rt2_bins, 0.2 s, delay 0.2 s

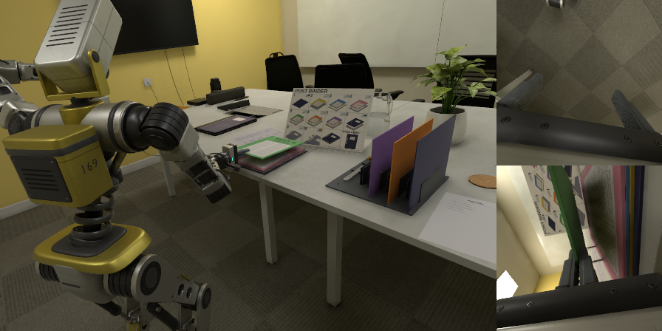R 645 -193 67, 88 -46 -7, -6 3 -100, 4. L 364 301 274, 0 0 -100, 0 100 0, 110. Base. Camera -517 -634 548, 86 32 -40, 31 -95 -10

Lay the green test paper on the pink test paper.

0 128 128 124 128 128 128 255 128 128 128 128 128 128 0 128 128 128
